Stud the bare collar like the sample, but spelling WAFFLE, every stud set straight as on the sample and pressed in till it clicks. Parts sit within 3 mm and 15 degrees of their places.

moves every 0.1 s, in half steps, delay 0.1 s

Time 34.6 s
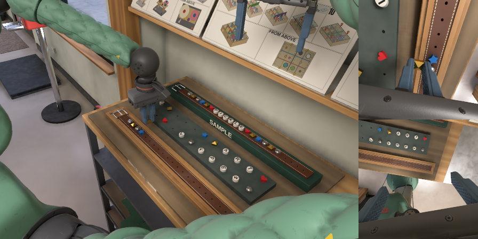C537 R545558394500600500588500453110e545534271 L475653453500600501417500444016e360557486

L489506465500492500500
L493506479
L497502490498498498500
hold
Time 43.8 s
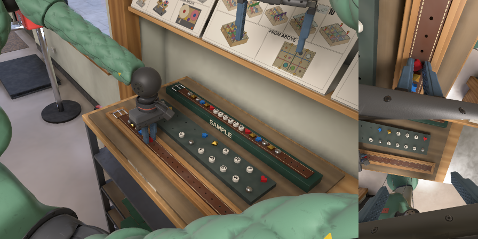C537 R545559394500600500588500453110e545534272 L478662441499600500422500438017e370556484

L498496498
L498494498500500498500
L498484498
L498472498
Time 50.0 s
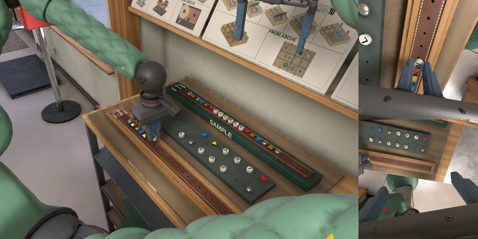C537 R545558394500600500588500453110e545534271 L481655436500600500421500438017e373553481

L498518500
L498522498
L498518498
L498514498
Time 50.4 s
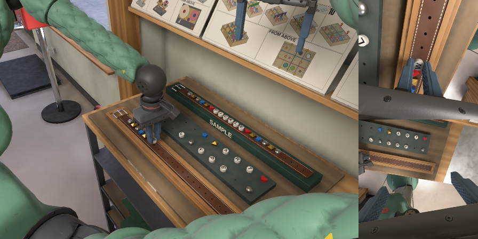C537 R545558394500600500588500453110e545534271 L481658436499600500421499438017e375554482

L496514499
L496512501
L498510500
L498514500
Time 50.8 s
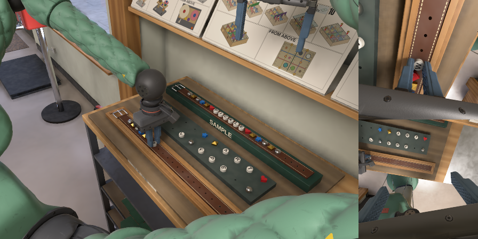C537 R545558394500600500588500453110e545534271 L481661436500600500421500438017e375555483

L498516500
hold
hold
L498506500
L498498500500500498516e504500499
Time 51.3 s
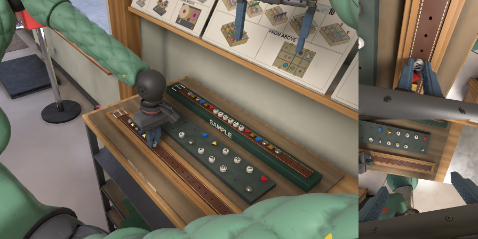C537 R545558394500600500588500453110e545534272 L481661436500600500421500438017e376556483

hold
hold
L496496499
L496492499
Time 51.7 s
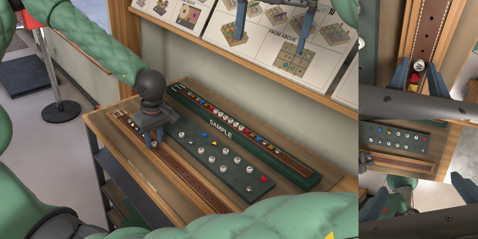C537 R545559394500600500588500453110e545534271 L482662436500600500421500438033e376555483

L496482499
L500472498
L510470499
L522472497500498500500
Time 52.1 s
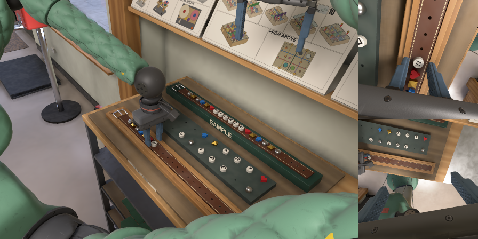C537 R545558394500600500588500453110e545534271 L481659436501600500421500438033e374554482

L543478492500496500500
L563484491500494500500e567500485
L579492489500494500500
L589494488500494500500
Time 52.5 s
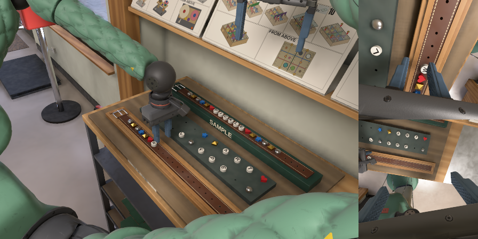C537 R545558394500600500588500453110e545534271 L490654435500600500423500436033e382553480

L593498487502496500500
L593498487502496498500e593520475
L595496487500494498500e591520471
L593496487500494498500e589524472
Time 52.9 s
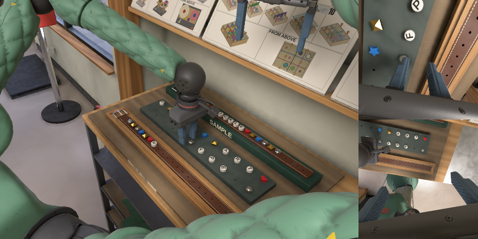C537 R545559394500600500588500453110e545534271 L511654432500600500425500433033e400555475

L589498488500496498500e587528474
L580500491500496500500
L566506493502494500500
L550516493502494498500
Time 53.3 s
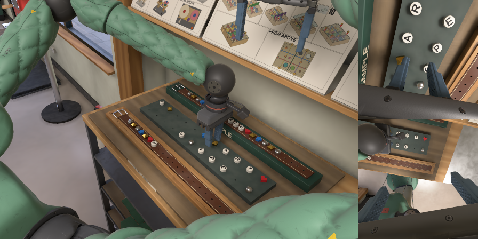C537 R545558394500600500588500453110e545534271 L530654430499600500428499431033e416559469

L532518496
L518516498500498498500
L506508499
L500502498
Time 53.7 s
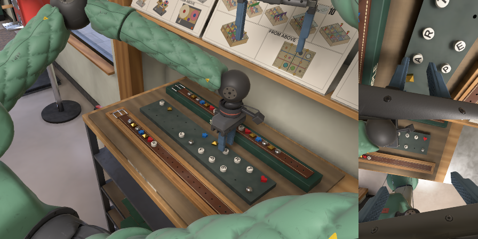C537 R545558394500600500588500453110e545534271 L538658429500600500430500429033e424563466

hold
hold
L498506498
L498514498
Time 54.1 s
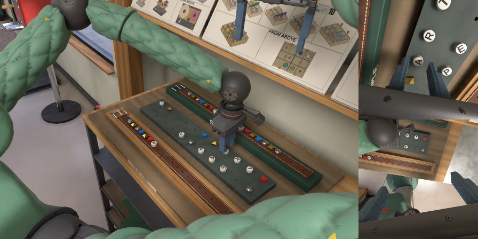C537 R545558394500600500588500453110e545534271 L539659429500600500430500428033e424563466

L498516498
L498512500
hold
hold
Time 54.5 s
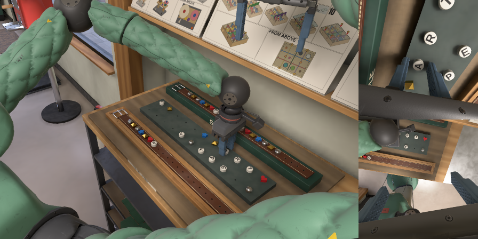C537 R545558394500600500588500453110e545534271 L539663429500600500430500428033e425565467

L496496499500500500467
hold
hold
hold
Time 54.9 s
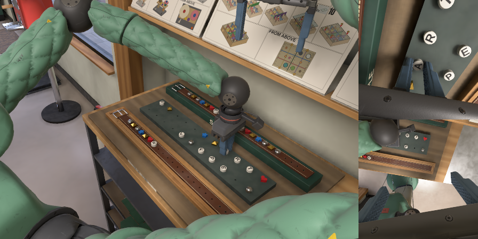C537 R545558394500600500588500453110e545534271 L539663429500600500430500428017e425565467

L498494500
L498484498
L496470499
L486462500
